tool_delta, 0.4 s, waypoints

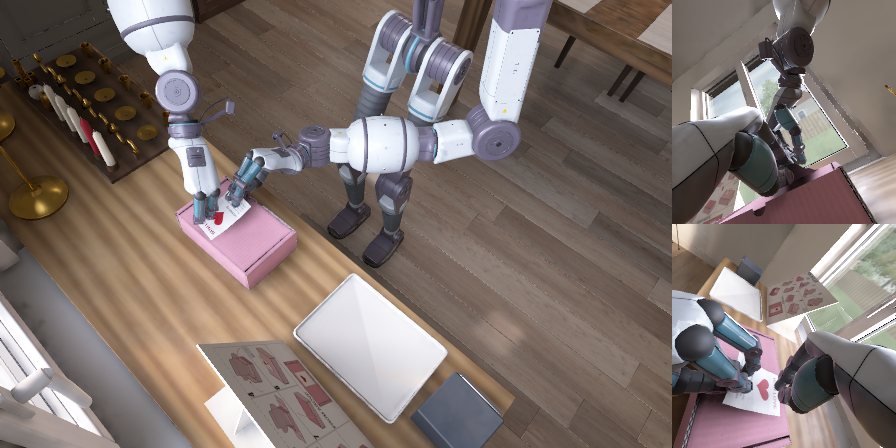R -236 846 576, -13 98 -16, 35 -11 -93, 0, tips 18 52 152, 31 63 154, 6 64 155. L -178 853 626, -61 41 -68, 22 91 35, 0, tips 21 -42 153, 29 -57 153, 6 -61 154. Camera 1720, 5 83 55, 100 -6 0

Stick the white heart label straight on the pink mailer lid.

R502498501500500500500t502499500i500500500m500499500 L501503499500500500500t501491497i500501499m501502499
